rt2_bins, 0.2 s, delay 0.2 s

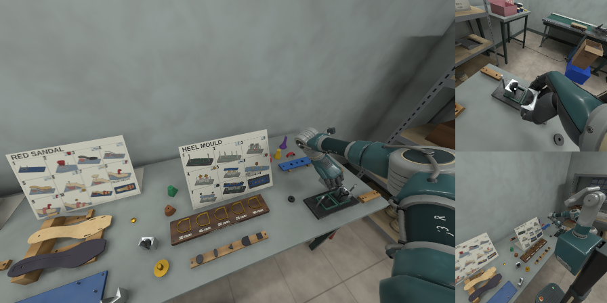R 533 -486 146, 15 -41 -90, -93 -36 1, 46, tips 15 16 124, 21 76 125, 4 76 126, -12 70 122, -28 90 109. Base. Camera 139 -12 671, 75 -5 -66, -7 -100 0

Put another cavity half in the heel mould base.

0 120 112 120 129 128 121 173 128 128 128 128 128 128 128 128 128 128 128 128 128 128 128 128 128 128
